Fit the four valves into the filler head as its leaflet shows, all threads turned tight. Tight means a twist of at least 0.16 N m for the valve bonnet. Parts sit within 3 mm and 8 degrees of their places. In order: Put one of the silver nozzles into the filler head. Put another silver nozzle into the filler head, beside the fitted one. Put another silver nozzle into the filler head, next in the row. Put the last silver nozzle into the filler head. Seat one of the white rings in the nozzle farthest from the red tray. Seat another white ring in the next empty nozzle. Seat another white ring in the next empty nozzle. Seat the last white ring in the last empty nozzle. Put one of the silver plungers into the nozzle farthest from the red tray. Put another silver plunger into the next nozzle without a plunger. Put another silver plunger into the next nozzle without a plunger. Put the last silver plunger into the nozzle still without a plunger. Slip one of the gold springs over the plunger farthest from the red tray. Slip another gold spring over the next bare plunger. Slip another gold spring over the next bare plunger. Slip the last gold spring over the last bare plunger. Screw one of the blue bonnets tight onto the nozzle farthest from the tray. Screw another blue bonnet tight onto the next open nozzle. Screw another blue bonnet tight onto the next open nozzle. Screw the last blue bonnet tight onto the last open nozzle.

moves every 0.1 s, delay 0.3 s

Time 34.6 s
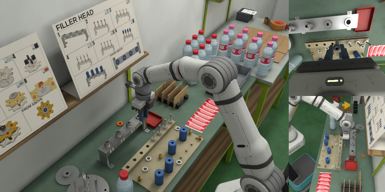C540 R497732494501600499559500580024e555631432

R494497519
hold
R500499500
hold
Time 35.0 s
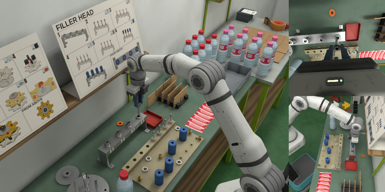C540 R491727511501600499559500580024e550640443

hold
R500506500
R500511500
R500513500
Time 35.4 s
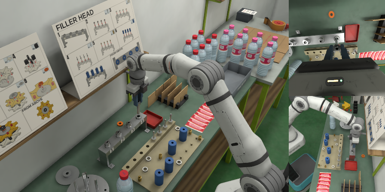C540 R491727511501600500559500580024e549641444

R500510500
R500511499
R500514500
R500520500
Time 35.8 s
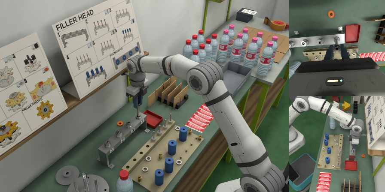C540 R491731511501600500559500580024e549642445

R500524500
R500525500
R500524500
R501518500
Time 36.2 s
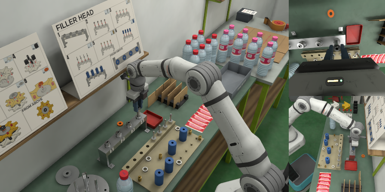C540 R491738511501600500559500580024e548644446

R500510500
hold
R500501500
hold
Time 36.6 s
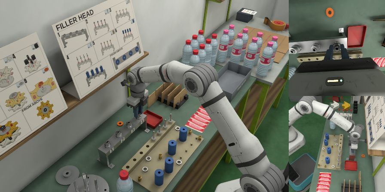C540 R491746511501600500559500580024e546647448

hold
R500501500500500500516
hold
hold
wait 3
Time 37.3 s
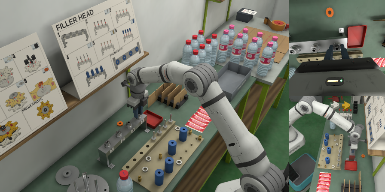C540 R491747511501600500559500580026e546647448

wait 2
R501490499
R501481497
R503482486
R506492473
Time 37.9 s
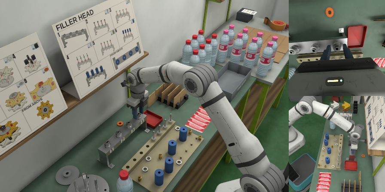C540 R491747511501600500559500580040e546647448

R510504459
R513510451
R515516448
R514520448
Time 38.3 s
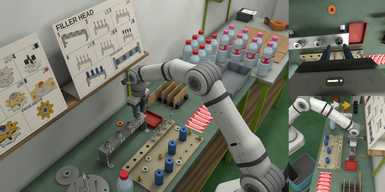C540 R492742506501600500560500580040e548642444

R514526450
R513530452
R511533456
R508534461
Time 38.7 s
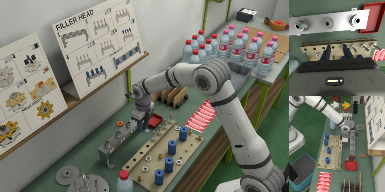C540 R498747486501600500560500580040e552633434

R505530471
R502523481
R501513491
R500505496
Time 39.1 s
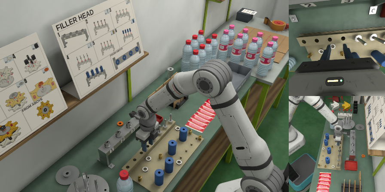C540 R502760468501600500560499580040e550632428

R500500499
hold
hold
hold
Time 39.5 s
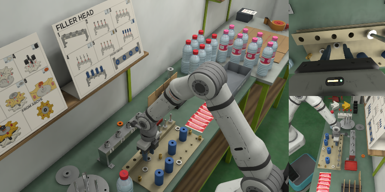C540 R503767463501600500560500580040e547633428

R500505500
R500511500
R500513500
R500510500
R500505500
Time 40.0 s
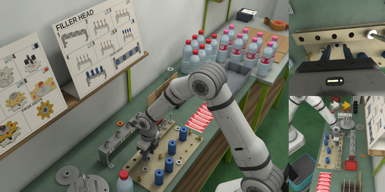C540 R503767463501600500559500580040e547633429

hold
hold
R500500500500500500460
hold
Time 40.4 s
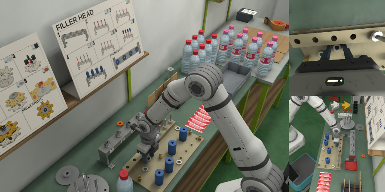C540 R503771463501600500559500580040e545636430

hold
hold
hold
hold
